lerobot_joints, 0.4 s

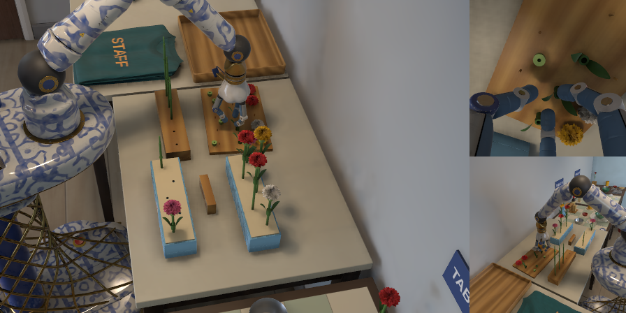R joints 2 47 -18 94 20 42 -5, 545 -132 61, -1 0 -100, 91 -42 -1, 27, tips 0 -21 146, 19 10 147, -18 11 147. Torso joints 566. Base. Camera -184 -1195 1225, 40 57 -72, 84 -54 4
{"j1.pos": 2.4, "j2.pos": 47.2, "j3.pos": -18.1, "j4.pos": 93.9, "j5.pos": 20.0, "j6.pos": 42.4, "j7.pos": -5.3, "grip.pos": 19, "thumb_x.pos": 0.0, "thumb_y.pos": -21.2, "thumb_z.pos": 146.4, "index_x.pos": 18.8, "index_y.pos": 10.4, "index_z.pos": 146.8, "middle_x.pos": -18.1, "middle_y.pos": 10.7, "middle_z.pos": 147.0, "t1.pos": 566.3, "forward.pos": 0.0, "left.pos": 0.0, "turn_left.pos": 0.0}

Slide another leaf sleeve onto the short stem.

{"j1.pos": 2.7, "j2.pos": 51.9, "j3.pos": -18.4, "j4.pos": 90.6, "j5.pos": 22.3, "j6.pos": 41.1, "j7.pos": -6.8, "grip.pos": 11, "thumb_x.pos": 0.0, "thumb_y.pos": -16.9, "thumb_z.pos": 145.9, "index_x.pos": 14.2, "index_y.pos": 8.4, "index_z.pos": 145.3, "middle_x.pos": -13.5, "middle_y.pos": 7.6, "middle_z.pos": 145.5, "t1.pos": 565.9, "forward.pos": 0.1, "left.pos": 0.0, "turn_left.pos": 0.0}
